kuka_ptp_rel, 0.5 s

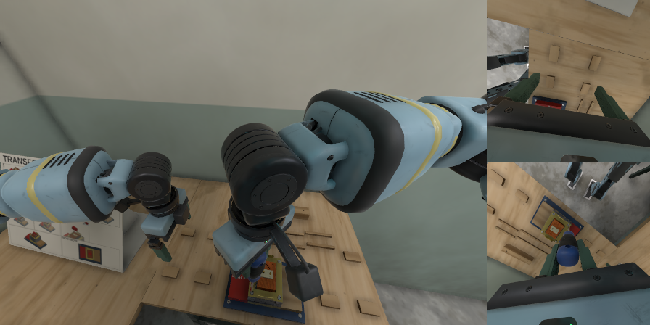R joints 128 17 -88 122 105 -88 64, 315 -18 243, 0 -1 -100, -66 75 0, 33. L joints 110 44 -93 118 86 -87 -24, 426 174 132, 1 0 -100, 99 -15 0, 106. Torso joints 438. Head 0 38. Camera 183 0 562, 79 0 -62, 0 -100 0

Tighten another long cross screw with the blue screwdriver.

R: PTP_REL {A1 -5.77, A2 -0.24, A3 4.58, A4 0.12, A5 -3.01, A6 -5.28, A7 -61.34}
R: GRIP(0.0)
L: PTP_REL {A1 -0.40, A2 -0.08, A3 -0.22, A4 -0.20, A5 -0.23, A6 0.24, A7 -0.10}
SET_torso({t1 1.9})
